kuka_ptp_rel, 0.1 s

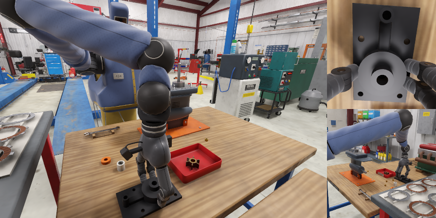R joints 113 21 -127 79 -67 26 -32, 914 -162 30, -1 0 -100, -100 2 1, 66, tips 0 -45 177, 15 43 178, -15 43 178. Torso joints 442. Camera 1212 -310 384, -81 48 -33, 50 87 2

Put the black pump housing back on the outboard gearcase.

PTP_REL {A1 0.08, A2 -0.01, A3 0.02, A4 0.01, A5 -0.06, A6 0.06, A7 0.00}
GRIP(49.5)
SET_index({index_x 0.0, index_y -1.5, index_z -0.2})
SET_middle({middle_x 0.0, middle_y -1.5, middle_z -0.3})
